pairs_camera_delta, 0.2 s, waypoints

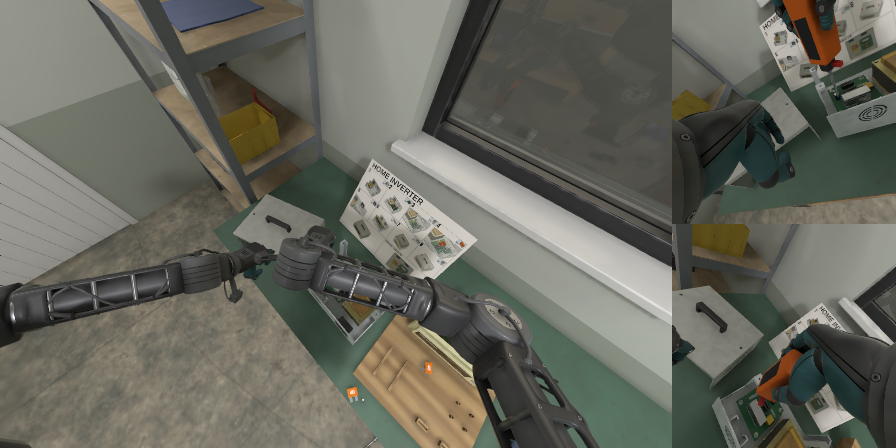R -50 78 610, 1 51 86, 29 -82 49, 36, tips 13 20 124, 22 70 126, 4 72 126, -13 68 122. L -220 135 683, -1 52 86, -52 73 -44, 6, tips 18 -32 106, 18 -62 108, 7 -43 74, -10 -40 66. Base. Head 11 59. Camera 827, 0 -52 -86

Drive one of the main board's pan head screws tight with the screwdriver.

R: position x=-1 y=+5 z=+7 rotation rx=+0.0 ry=-0.4 rz=+0.0 grip=-15 thumb thumb_x=+2 thumb_y=+41 thumb_z=-16 index index_x=-2 index_y=-25 index_z=-8 middle middle_x=+1 middle_y=-15 middle_z=-4 ring ring_x=+1 ring_y=-7 ring_z=-2 | L: position x=+1 y=+0 z=+0 rotation rx=+0.0 ry=+0.1 rz=+0.0 grip=+1 thumb thumb_x=+0 thumb_y=-1 thumb_z=+0 index index_x=+0 index_y=+0 index_z=+0 middle middle_x=+0 middle_y=+0 middle_z=+0 ring ring_x=+0 ring_y=+0 ring_z=+0 | base forward=+0 left=+0 turn_left=+0.0 | head pan=+0.7 tilt=+0.2
